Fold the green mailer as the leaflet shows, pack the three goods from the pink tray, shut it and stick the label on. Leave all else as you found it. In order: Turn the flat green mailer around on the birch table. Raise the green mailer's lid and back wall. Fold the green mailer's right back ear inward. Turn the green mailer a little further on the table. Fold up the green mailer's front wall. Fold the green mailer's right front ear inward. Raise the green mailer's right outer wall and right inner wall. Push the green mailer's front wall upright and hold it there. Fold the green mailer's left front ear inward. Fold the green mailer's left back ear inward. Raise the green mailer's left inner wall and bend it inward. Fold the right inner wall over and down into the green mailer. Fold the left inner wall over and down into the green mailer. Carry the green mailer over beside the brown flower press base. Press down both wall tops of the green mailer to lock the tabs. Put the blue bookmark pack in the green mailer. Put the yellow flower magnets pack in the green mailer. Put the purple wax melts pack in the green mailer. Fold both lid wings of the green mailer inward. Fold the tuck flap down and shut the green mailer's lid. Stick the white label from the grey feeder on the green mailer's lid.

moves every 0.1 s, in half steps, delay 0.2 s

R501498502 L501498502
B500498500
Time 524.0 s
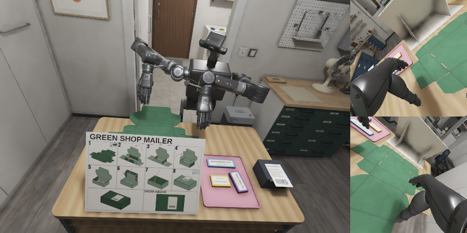C537 R474636472500600500496500400096t515488623i521606624m504606625r487607622l472604602e447593569 L546642435500600500504500600096t515512623i521394624m504394625r487393622l472396602e626607462

B499494500
B498489501
R500498503 L500498503 B496483501
B495476501
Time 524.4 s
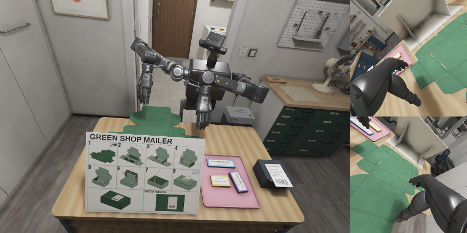C537 R472636472500600500496500400096t515488623i521606624m504606625r487607622l472604602e444593570 L544642435500600500504500600096t515512623i521394624m504394625r487393622l472396602e624607462

B494470502
B494466502
B493461502
B491456502
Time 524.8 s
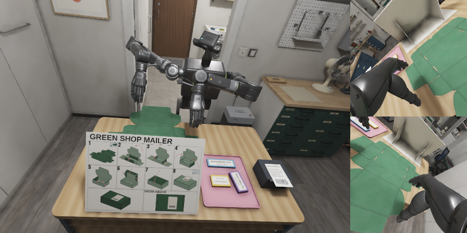C537 R461636474500600500496500400096t515488623i521606624m504606625r487607622l472604602e433593572 L533642438500600500503500600096t515512623i521394624m504394625r487393622l472396602e613607465

B490452503
B490448503
B490445503
B489443503
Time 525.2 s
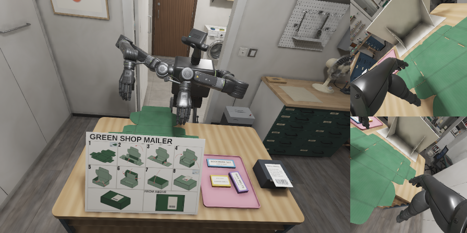C537 R442635478500600500497500400096t515488623i521606624m504606625r487607622l472604602e413593575 L514642443500600500503500600096t515512623i521394624m504394625r487393622l472396602e594607470

B488440504
B488437504
B488436504
B488435503
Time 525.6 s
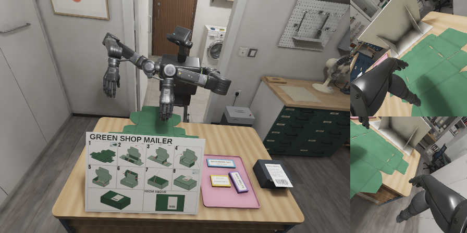C537 R418636482500600500498500400096t515488623i521606624m504606625r487607622l472604602e388593579 L491642448500600500501500600096t515512623i521394624m504394625r487393622l472396602e570607476

B487434503
B487435503
B488436504
B488437504
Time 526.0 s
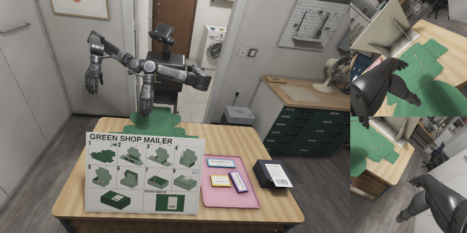C537 R391636487500600500499500400096t515488623i521606624m504606625r487607622l472604602e360593584 L464642453500600500501500600096t515512623i521394624m504394625r487393622l472396602e543607483

B488439504
B488441503
B489444503
B490447503
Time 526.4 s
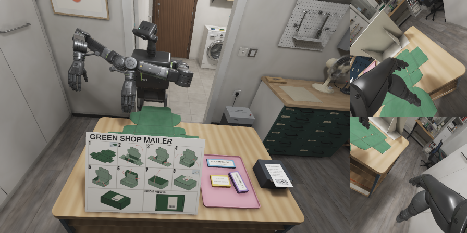C537 R366636491500600500500500400096t515488623i521606624m504606625r487607622l472604602e335593587 L440642458500600500499500600096t515512623i521394624m504394625r487393622l472396602e519607488

B491451503
B492454503
B492460502
B493465502
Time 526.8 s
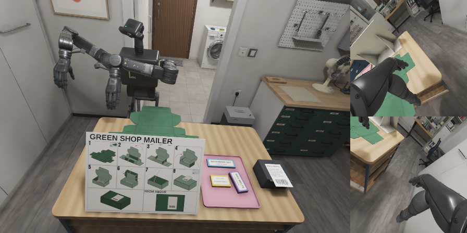C537 R346636494500600500501500400096t515488623i521606624m504606625r487607622l472604602e313593590 L420642462500600500499500600096t515512623i521394624m504394625r487393622l472396602e498607493

B494470501
B495475502
B496481501
B498486501
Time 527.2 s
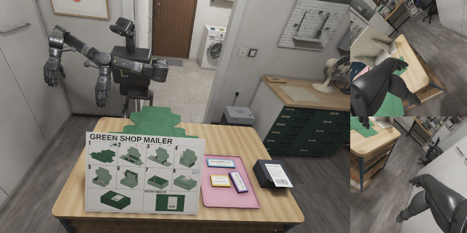C537 R333636497500600500502500400096t515488623i521606624m504606625r487607622l472604602e300593592 L407642464500600500498500600096t515512623i521394624m504394625r487393622l472396602e486607495

B499493500
hold
hold
hold
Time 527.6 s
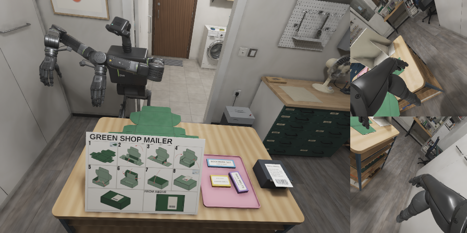C537 R329636497500600500502500400096t515488623i521606624m504606625r487607622l472604602e296593592 L403642465500600500498500600096t515512623i521394624m504394625r487393622l472396602e482607496

hold
hold
Rt504502501i500502499 L501498502
Rt531521502i501510496m500507499r500502499
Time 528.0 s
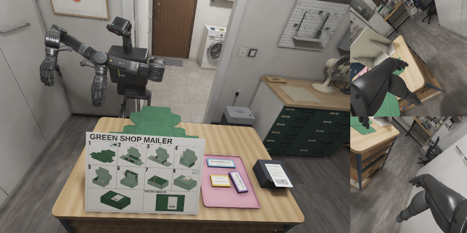C537 R330636497500600500502500400096t515488623i521606624m504606625r487607622l472604602e296593593 L404642465500600500498500600096t515512623i521394624m504394625r487393622l472396602e482607496

Rt555551491i503526485m500518496r499512496l498504498
Rt555579471i505533477m500532489r497520491l494509493
Rt522590454i505528477m500537480r496532480l490515487
Rt491570459m501524485r496525482l490516485
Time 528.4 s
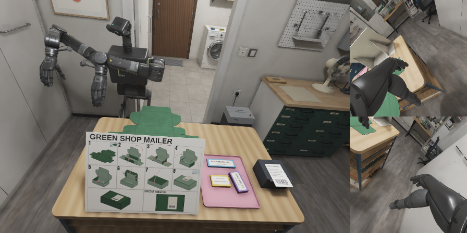C537 R330636497500600500502500400079t569532616i524627613m504625622r486618618l470607601e296593593 L404642465500600500498500600096t515512623i521394624m504394625r487393622l472396602e482607496

Rt479539477m501511491l493511488
Rt487512494i500502498m500504496r499501499l497503496
Rt493497504i494483514m499486510r500490508l499500500
Rt493482511i491449527m499438519r502453520l502481513
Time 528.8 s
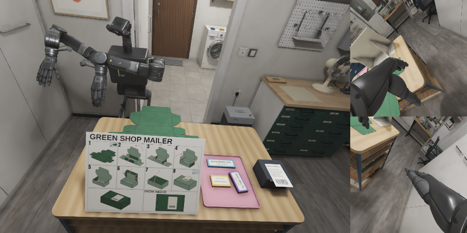C537 R330636497500600500502500400029t562600576i527640602m505649606r483642601l460621588e296593593 L404642465500600500498500600096t515512623i521394624m504394625r487393622l472396602e482607496

Rt484468512i491421523m501402492r506413500l509445515
Rt472458504i496430510m502414457r507412462l516422487
Rt469461494i500459499m500455451r505446446l514439461
Rt478475494i501483496m500488474l511473461
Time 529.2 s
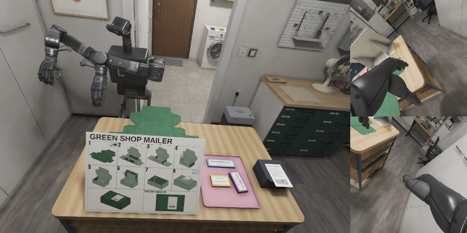C537 R330636497500600500502500400000t544572588i517566628m505556604r488556605l467566603e296593593 L404642465500600500498500600096t515512623i521394624m504394625r487393622l472396602e482607496

Rt490488495m501498493l504496481
Ri500494498m501499497r500500497l501499494
Rt498496498i500496499m501500497l500500495 Lt503498501i500498499
Ri500497499 Lt530479502i501490496m500493499r500498499
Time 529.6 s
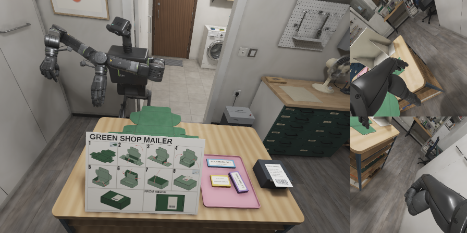C537 R330636497500600500502500400000t523547581i518549625m506543576r490540566l478538563e296593593 L404642465500600500498500600096t515512623i521394624m504394625r487393622l472396602e482607496

Rt498498499i500499500 Lt556449491i503474485m500482496r499488496l498497498
Ri500501500 Lt556421471i505467477m500468489r497480491l494491493
Lt522410454i505472477m500463480r496468480l490485487
Lt490430460m500476485r496475482l490482483
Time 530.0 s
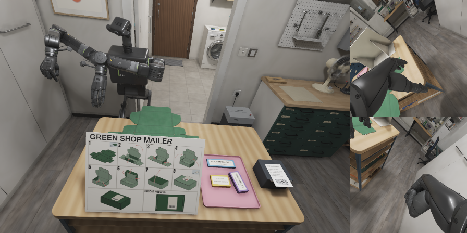C537 R330636497500600500502500400000t521544580i517548624m506544574r490540566l478539559e296593593 L404642465500600500498500600079t570468616i524373613m504376622r486382618l470394601e482607496

Lm500488491l493488488
Lt488488494i500498498m500495496r499499499l497497497
Ri500502501 Lt494502504i494517514m500515511r500510508l499500500
Lt493517511i491551527m500564519r502545520l502519514
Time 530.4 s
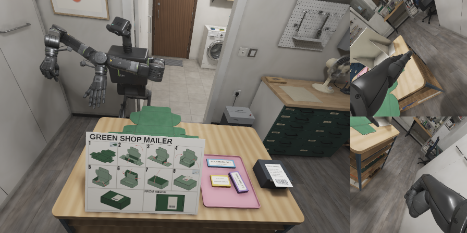C537 R330636497500600500502500400000t521544580i518546624m506544574r490540566l478539559e296593593 L404642465500600500498500600030t562400576i526360602m504350606r483358601l461378587e482607496

Lt483531512i491579523m501599491r505586501l509556514
Lt472542503i496570510m502586456r507588464l516578487
Lt470539494i500541499r506556447l513562460
Lt478528492i501517496m501511472l511527458
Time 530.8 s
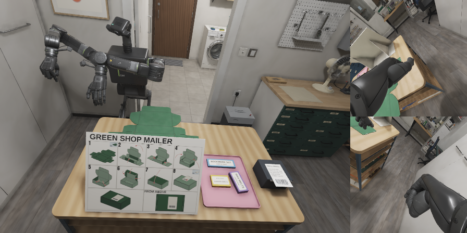C537 R330636497500600500502500400000t521544580i518548625m506544574r490540566l478539559e296593593 L404642465500600500498500600000t544427589i517434629m505445604r487443606l467435602e482607496

Lt489513496i501508498
Li500504499m500500497r500500496l501500493
L508498497498500501500t497503499i500503499
L519502486496500501500t498502499m500500499
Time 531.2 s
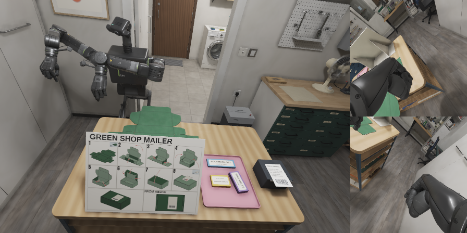C537 R330636497500600500502500400000t521544580i518548625m506544574r490540566l478539559e296593593 L404642465500600500498500600000t523454582i517450625m506456575r490460567l477462560e482607496

L538506467491502501500
L560510446487502502500i500498501
L575512433482502503500i500498501
L580514429481502504500
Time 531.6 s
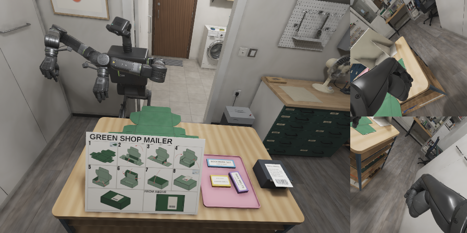C537 R330636497500600500502500400000t521544580i518548625m506544574r490540566l478539559e296593593 L411644458499600494499506600000t521456581i518454624m506456574r490460567l478462559e489609496

L581514428481504504500e575524512
L581516428481504504500e571522515
L579516428480504503500e565524517
L580514427480502503500e564528520
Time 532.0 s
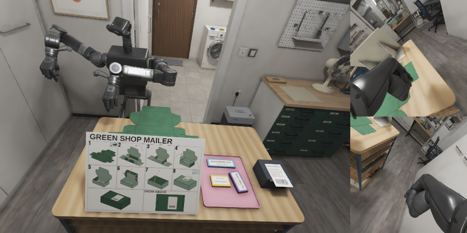C537 R330636497500600500502500400000t521544580i518548625m506544574r490540566l478539559e296593593 L427647442497598481501519598000t521456581i518452625m506456574r490460567l478462559e505614498

L581516428481502504500e557530520
L581516428481502504500e553530521
L580516429480504503500e547530520
L579516428480504503500e541530519
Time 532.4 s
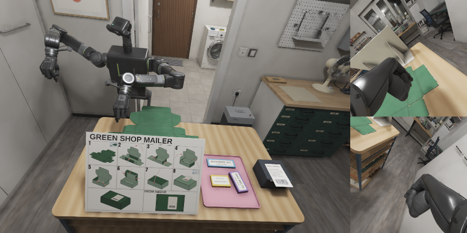C537 R330635497500600500502500400000t521544580i518548625m506544574r490540566l478539559e296593593 L444650426494595468502532595000t521456581i518452625m506456574r490460567l478462559e517620503

L580516427481502504500e533530518
L581516428481502504500e527528517
L581518428480504503500
L580520429480504503500
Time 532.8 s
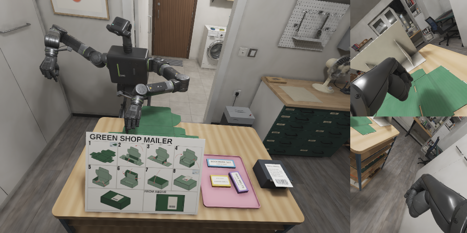C537 R330635497500600500502500400000t521544580i518548625m506544574r490540566l478539559e296593593 L460654410492589456504545589000t521456581i518452625m506456574r490460567l478462559e524626507

L580520427481502504500
L579522428481502504500
L575524430482502503500
L574532431487502502500
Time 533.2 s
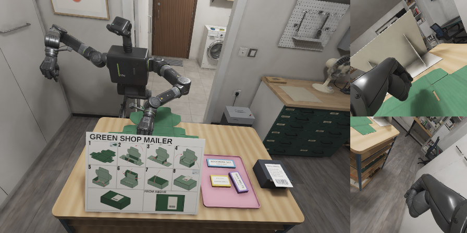C537 R330636497500600500502500400000t521544580i518548625m506544574r490540566l478539559e296593593 L476659394489583445505556583000t521456581i518452625m506456574r490460567l478462559e526632508

L562532440491502501500
L547528456
L530514473
L512502489498498501500
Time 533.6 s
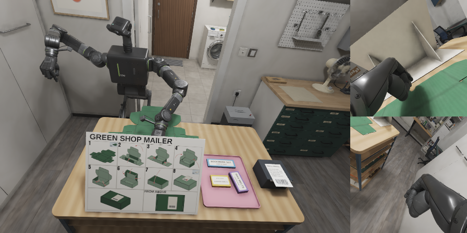C537 R330636497500600500502500400000t521544580i518548625m506544574r490540566l478539559e296593593 L489666382487579440506561579000t521456581i518452625m506456574r490460567l478462559e520635504

hold
hold
hold
L501498502
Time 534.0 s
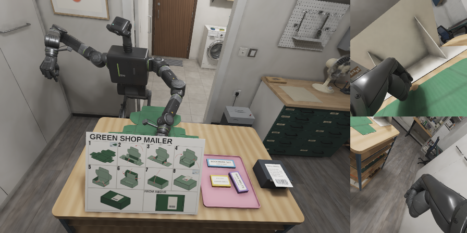C537 R330636497500600500502500400000t521544580i518548625m506544574r490540566l478539559e296593593 L491666380488578439505562579000t521456581i518452625m506456574r490460567l478462559e518635504

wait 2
R500498497499498498500
R500500490496498495500
R500500483494498492500e486526488
R500502476493496490500e480538480
R499504468492494489500e478544474
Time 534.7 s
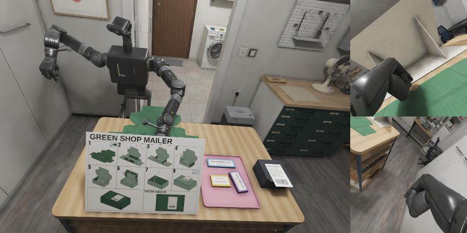C537 R330636495502600499503499400000t521544580i518548625m506544574r490540566l478539559e295595591 L491666380488578439505562579000t521456581i518452625m506456574r490460567l478462559e518635503

R499508461491492487500e476548468 Le499490498
R501510454489492485500e476556463
R504512448487490482500e478560457
R509516441487490482500e479568448
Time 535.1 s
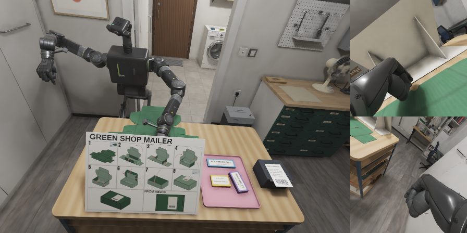C537 R330637487512599493507492401000t521544580i518548625m506544574r490540566l478539559e290606585 L491666380488578439505562579000t521456581i518452625m506456574r490460567l478462559e518633503

R517520435487488482500e482576439
R524524428487488482500e488576429
R533526424487486482500
R545528420487484482500
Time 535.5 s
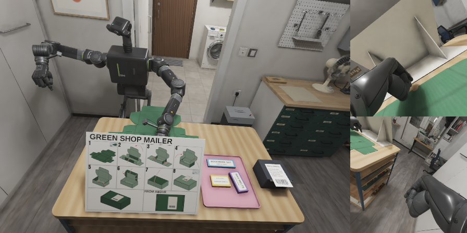C537 R333641474526596486514482403000t521544580i518548625m506544574r490540566l478539559e287621572 L491666380488578439505562579000t521456581i518452625m506456574r490460567l478462559e518634503

R559532418488484484500e512572412
R572534415488482487500e524568404
R586530415487480489500e533560399
R600530417487480492500e545558395
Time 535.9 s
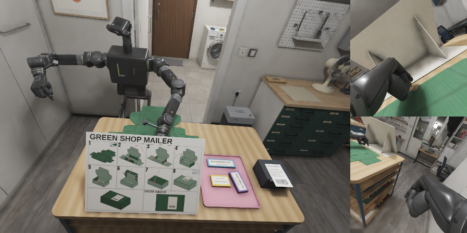C537 R343648456539590483522473406000t521544580i518548625m506544574r490540566l478539559e290636554 L491667380488578439505562579000t521456581i518452625m506456574r490460567l478462559e519633503

R614528422486480495500e553550397
R626524428486478495500e563540397
R636522435486478498500e570532399
R644516442486478501500e578524403
